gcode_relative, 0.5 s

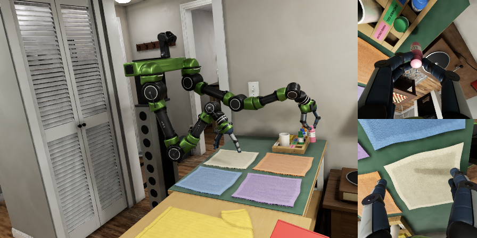R 472 -133 922, 0 0 -100, -98 18 0, 126, tips 0 -75 146, 12 74 147, -12 74 147. L 849 204 964, 13 -1 -99, 79 61 10, 14, tips 0 15 145, 12 -16 147, -12 -15 146. Base. Camera 1072 -1461 1437, -54 81 -22, 84 53 -12

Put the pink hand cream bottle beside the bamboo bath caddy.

T2 G91 G1 X-42.9 Y-28.1 Z-5.9 A0.0 B1.3 C0.0 S0.0
